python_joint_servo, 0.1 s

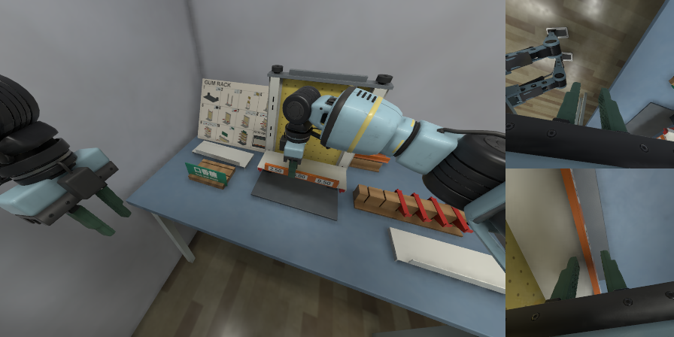R joints 120 21 -86 74 86 -96 163, 607 -129 149, 0 -6 -100, -93 35 -2, 32. L joints 109 64 -56 128 -70 102 -35, 378 251 242, -8 -21 -97, 97 -22 -3, 28. Torso joints 336. Base. Head 0 43. Camera 220 0 521, 73 0 -69, 0 -100 0
right.servo_j([2.102, 0.361, -1.496, 1.284, 1.494, -1.680, 2.852])
right.gripper.move(0.032)
left.servo_j([1.909, 1.112, -0.972, 2.232, -1.224, 1.782, -0.615])
left.gripper.move(0.028)
torso.move(0.336)
base.move(0.000, 0.000, 0.000)
head.move(-0.001, 0.758)

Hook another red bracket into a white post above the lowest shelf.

right.servo_j([2.151, 0.389, -1.495, 1.328, 1.509, -1.701, 2.815])
left.servo_j([1.907, 1.111, -0.973, 2.233, -1.225, 1.781, -0.614])
